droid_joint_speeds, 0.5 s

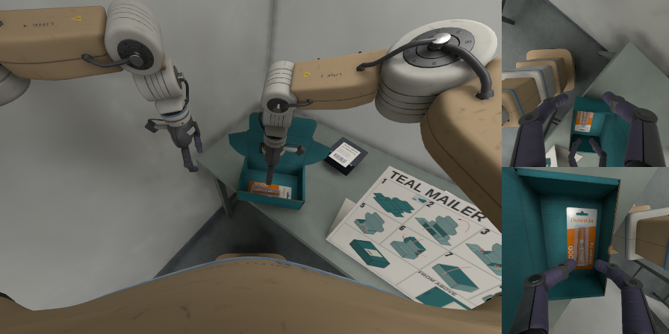R joints 99 -6 -117 70 -68 25 -2, 390 -64 121, -13 0 -99, -97 19 13, 27, tips 0 -22 146, 0 22 147. L joints 103 19 -98 95 -84 12 -15, 399 162 205, 0 -3 -100, 100 0 0, 53, tips 0 35 146, 0 -34 146. Torso joints 596. Base. Head 0 55. Camera 90 1 604, 57 0 -82, 0 -100 0

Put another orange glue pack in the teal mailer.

[0.37, 0.70, 0.15, 1.08, -0.09, -0.14, 0.05, 0.75, 0.000, 0.000, 0.000, 0.000, 0.002, 0.000, 0.00, 0.00, 0.00, 0.00, 0.00, 0.00, 0.00, 0.57, 0.000, 0.000, 0.000, 0.000, 0.000, 0.000, 0.001, 0.000, 0.000, 0.000, 0.00, 0.00]
